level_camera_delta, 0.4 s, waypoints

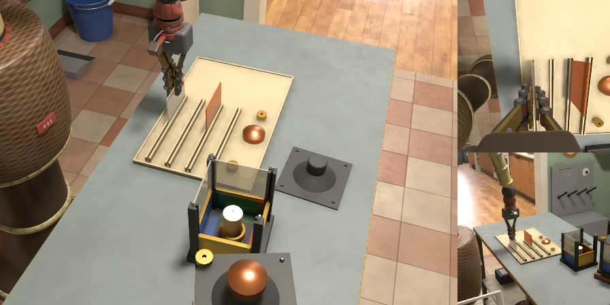R -117 791 976, 1 100 0, 95 -1 -31, 2. Base. Camera 881, 2 72 69, 100 -2 0

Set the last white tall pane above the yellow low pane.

R502428488500518500498 B500500500
